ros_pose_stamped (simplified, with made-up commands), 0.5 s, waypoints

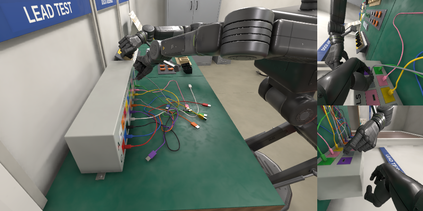R 734 -198 173, 80 29 -52, -9 92 38, 6, tips 17 31 106, 18 62 108, 6 43 74, -10 40 66, -21 39 59. L 645 -100 98, 60 -3 -80, -2 100 -6, 0, tips 19 -50 119, 14 -72 126, 7 -45 63, -10 -44 56, -22 -42 50. Base. Camera 572 623 431, -2 -83 -56, -100 4 -2
right_pose: {position: {x: 0.7342, y: -0.1978, z: 0.1728}, orientation: {x: 0.049, y: 0.871, z: 0.190, w: 0.450}}
right_gripper: {position: 0.0063}
right_thumb: {thumb_x: 0.0172, thumb_y: 0.0315, thumb_z: 0.1064}
right_index: {index_x: 0.0178, index_y: 0.0624, index_z: 0.1078}
right_middle: {middle_x: 0.0060, middle_y: 0.0433, middle_z: 0.0739}
right_ring: {ring_x: -0.0096, ring_y: 0.0402, ring_z: 0.0662}
right_little: {little_x: -0.0214, little_y: 0.0387, little_z: 0.0593}
left_pose: {position: {x: 0.6452, y: -0.0997, z: 0.0983}, orientation: {x: -0.018, y: 0.949, z: -0.024, w: 0.315}}
left_gripper: {position: 0.0000}
left_thumb: {thumb_x: 0.0189, thumb_y: -0.0496, thumb_z: 0.1190}
left_index: {index_x: 0.0140, index_y: -0.0720, index_z: 0.1256}
left_middle: {middle_x: 0.0069, middle_y: -0.0452, middle_z: 0.0627}
left_ring: {ring_x: -0.0105, ring_y: -0.0437, ring_z: 0.0555}
left_little: {little_x: -0.0221, little_y: -0.0418, little_z: 0.0504}
base: {forward: 0.0000, left: 0.0000, turn_left: 0.000}

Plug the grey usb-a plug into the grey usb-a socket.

right_pose: {position: {x: 0.7341, y: -0.1980, z: 0.1729}, orientation: {x: 0.049, y: 0.871, z: 0.190, w: 0.450}}
right_gripper: {position: 0.0061}
right_thumb: {thumb_x: 0.0174, thumb_y: 0.0309, thumb_z: 0.1065}
right_index: {index_x: 0.0179, index_y: 0.0625, index_z: 0.1075}
right_middle: {middle_x: 0.0057, middle_y: 0.0433, middle_z: 0.0735}
right_ring: {ring_x: -0.0096, ring_y: 0.0403, ring_z: 0.0663}
right_little: {little_x: -0.0209, little_y: 0.0388, little_z: 0.0589}
left_pose: {position: {x: 0.6444, y: -0.0975, z: 0.0976}, orientation: {x: -0.017, y: 0.949, z: -0.025, w: 0.315}}
left_thumb: {thumb_x: 0.0139, thumb_y: -0.0622, thumb_z: 0.1130}
left_index: {index_x: 0.0237, index_y: -0.0218, index_z: 0.1037}
left_middle: {middle_x: 0.0069, middle_y: -0.0452, middle_z: 0.0628}
left_ring: {ring_x: -0.0106, ring_y: -0.0438, ring_z: 0.0554}
left_little: {little_x: -0.0223, little_y: -0.0416, little_z: 0.0506}
base: {forward: -0.0001, left: 0.0001, turn_left: 0.001}
